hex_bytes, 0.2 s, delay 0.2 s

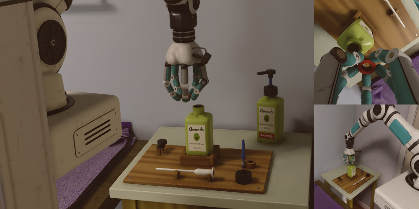R 55 403 1372, -1 100 0, -92 -1 39, 28, tips 0 -21 146, 20 -7 146, 13 18 147, -14 18 146, -20 -7 147. Base. Camera 595, -2 30 95, 100 6 0

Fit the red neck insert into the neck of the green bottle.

7F97D784180C8167A1EA6800800800800800800800800800800800800800800800800800800
